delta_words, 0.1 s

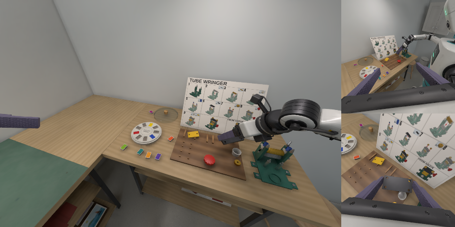R 275 380 357, -13 84 53, 97 0 23, 103. L -277 147 134, 86 38 35, 45 -25 -85, 128. Base. Camera 488, 0 58 81, 100 0 0

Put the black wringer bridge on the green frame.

R right 43 up 29 near 12 tipnear 2 cw 8 close 10 L right 0 B500500500
